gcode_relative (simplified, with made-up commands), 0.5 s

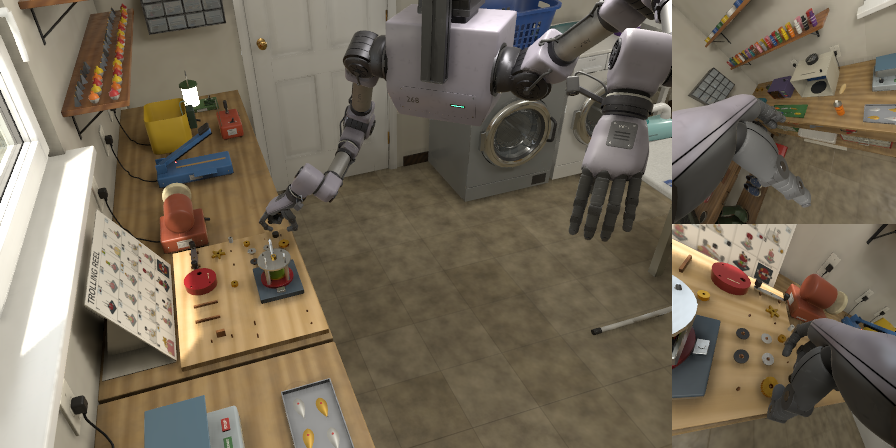R 245 -447 92, 1 -2 -100, 27 -96 2, 27, tips 16 17 108, 23 75 110, 5 44 74, -11 40 66, -27 38 60. L 592 425 635, 0 0 -100, -100 0 0, 96, tips 15 12 123, 26 -105 124, 5 -106 125, -16 -106 122, -40 -102 103. Base. Camera 1357 447 1127, -69 -42 -59, -48 88 -7

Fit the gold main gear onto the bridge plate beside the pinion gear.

T1 G91 G1 X-16.2 Y-7.8 Z-51.7 A0.1 B0.0 C-8.8 S27.1
